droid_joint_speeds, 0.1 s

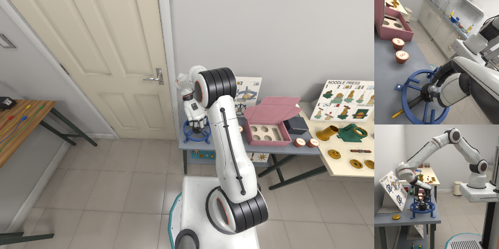R joints -20 45 84 -44 109 135, 538 113 104, -3 -4 -100, -83 -55 5, 26, tips 22 42 176, 34 90 178, 9 89 178, -14 57 93, -30 56 84. Torso joints 573. Base. Camera 15 161 829, 58 3 -81, 5 -100 0

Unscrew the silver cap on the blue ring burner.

[0.47, 0.09, -0.14, 0.98, 0.03, 1.18, 0.86, 0.000, 0.000, 0.000, 0.000, -0.019, 0.000, 0.000, -0.024, 0.000, 0.000, 0.000, 0.000, 0.000, 0.000, 0.000, 0.000, 0.000, 0.000, 0.00]
